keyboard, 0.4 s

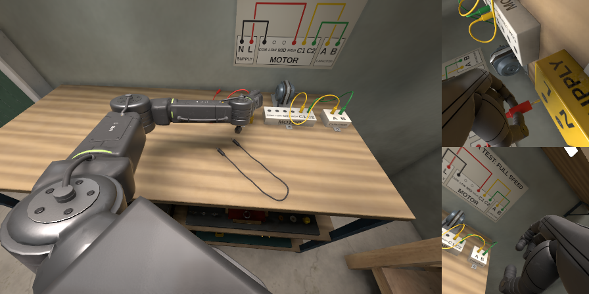R 348 107 212, 11 92 37, 27 -39 88, 13, tips 14 21 90, 14 58 91, 5 37 62, -8 34 55, -18 33 50. L 108 375 561, -24 39 89, -97 0 -26, 1, tips 15 -29 90, 15 -48 91, 6 -38 53, -9 -36 47, -19 -35 42. Base. Head 32 50. Camera 450, 0 77 64, 100 0 0

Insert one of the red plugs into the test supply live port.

L> f8 x1
